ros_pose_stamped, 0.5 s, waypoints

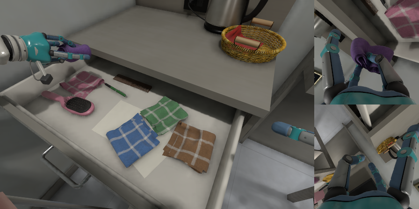R 345 -130 238, 77 18 -61, 59 15 79, 16, tips 0 -15 123, 96 0 109, 0 15 123, -96 0 108. L 380 509 165, 90 -2 -44, -44 2 -90, 4, tips 0 6 125, 76 0 121, 0 -11 127, -76 0 122. Base. Head 31 49. Camera 143 41 408, 56 34 -75, 52 -85 0
right_pose: {position: {x: 0.3451, y: -0.1300, z: 0.2376}, orientation: {x: 0.554, y: 0.706, z: 0.346, w: 0.274}}
right_gripper: {position: 0.0165}
right_thumb: {thumb_x: 0.0000, thumb_y: -0.0149, thumb_z: 0.1233}
right_index: {index_x: 0.0955, index_y: 0.0000, index_z: 0.1092}
right_middle: {middle_x: 0.0000, middle_y: 0.0149, middle_z: 0.1233}
right_ring: {ring_x: -0.0965, ring_y: 0.0000, ring_z: 0.1083}
left_pose: {position: {x: 0.3802, y: 0.5091, z: 0.1648}, orientation: {x: -0.589, y: 0.609, z: -0.379, w: 0.372}}
left_gripper: {position: 0.0041}
left_thumb: {thumb_x: 0.0000, thumb_y: 0.0061, thumb_z: 0.1249}
left_index: {index_x: 0.0759, index_y: 0.0000, index_z: 0.1214}
left_middle: {middle_x: 0.0000, middle_y: -0.0114, middle_z: 0.1266}
left_ring: {ring_x: -0.0756, ring_y: 0.0000, ring_z: 0.1217}
base: {forward: 0.0000, left: 0.0000, turn_left: 0.000}
head: {pan: 0.548, tilt: 0.849}

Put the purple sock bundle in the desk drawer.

right_gripper: {position: 0.0164}
right_thumb: {thumb_x: 0.0000, thumb_y: -0.0153, thumb_z: 0.1231}
right_index: {index_x: 0.0967, index_y: 0.0000, index_z: 0.1086}
right_middle: {middle_x: 0.0000, middle_y: 0.0149, middle_z: 0.1226}
right_ring: {ring_x: -0.0966, ring_y: 0.0000, ring_z: 0.1087}
left_pose: {position: {x: 0.3686, y: 0.3690, z: 0.1018}, orientation: {x: -0.587, y: 0.675, z: -0.336, w: 0.296}}
left_gripper: {position: 0.0000}
left_thumb: {thumb_x: 0.0000, thumb_y: -0.0100, thumb_z: 0.1149}
left_index: {index_x: 0.0762, index_y: 0.0000, index_z: 0.1214}
left_middle: {middle_x: 0.0000, middle_y: 0.0152, middle_z: 0.1108}
left_ring: {ring_x: -0.0752, ring_y: 0.0000, ring_z: 0.1219}
base: {forward: 0.0001, left: 0.0000, turn_left: 0.000}
head: {pan: 0.546, tilt: 0.846}
